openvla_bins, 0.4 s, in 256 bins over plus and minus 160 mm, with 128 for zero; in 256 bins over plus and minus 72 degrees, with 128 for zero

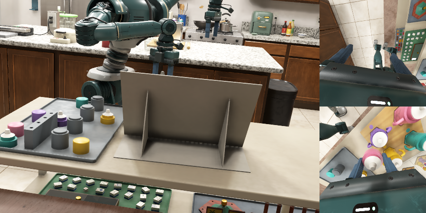R 9 -107 1468, -9 95 29, 84 23 -50, 53. L 272 -377 1935, -8 95 29, -47 22 -86, 110. Base. Camera 494, 8 -95 -29

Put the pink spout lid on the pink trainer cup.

157 126 128 130 100 120 100 128 128 128 128 128 128 255 128 128 128
